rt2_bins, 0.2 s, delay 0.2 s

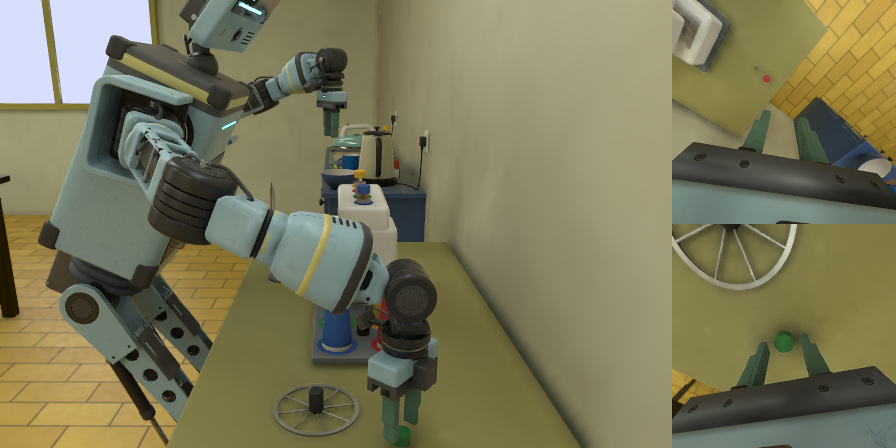R 497 -565 29, 0 0 -100, 64 77 0, 43. L 394 397 346, -1 1 -100, -44 90 1, 37. Base. Camera 395 -1240 517, 1 96 -27, 100 -1 0

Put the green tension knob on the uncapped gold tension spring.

0 128 128 127 128 128 128 155 128 128 128 128 128 128 168 128 128 128
